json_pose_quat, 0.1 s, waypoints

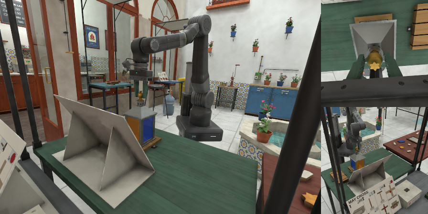R 278 -405 1055, 1 0 -100, -64 -77 0, 40. Camera 997 -379 1192, -96 10 -26, 9 99 4
{"arm": {"position": [0.278, -0.405, 1.055], "rotation": [0.001, -0.941, 0.338, -0.003], "gripper": 0.040}}

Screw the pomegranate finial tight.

{"arm": {"rotation": [0.001, -0.941, 0.339, -0.002]}}
